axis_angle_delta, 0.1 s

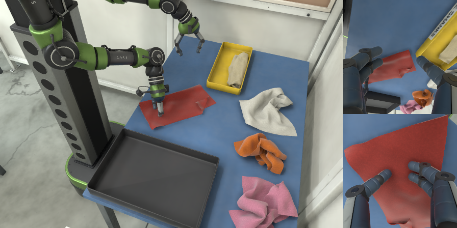R 340 -15 18, 0 0 -100, -58 81 0, 29, tips 0 -24 145, 12 23 147, -12 22 147. L 378 254 152, 11 -10 -99, 90 43 5, 60, tips 0 39 145, 12 -39 147, -12 -38 147. Base. Camera 678 -722 892, -24 61 -75, 93 37 0

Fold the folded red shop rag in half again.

right position: -1.1 0.4 -0.1; rotation: -0.09 -0.02 -1.00 6.0; gripper: 3.1; thumb: 0.0 0.0 0.0; index: 0.0 0.2 0.1; middle: 0.0 0.2 0.1
left position: 0.0 0.0 0.0; gripper: 6.1; thumb: 0.0 -0.1 0.0; index: 0.0 0.0 0.0; middle: 0.0 -0.1 0.0
base: 0.0 0.0 0.0
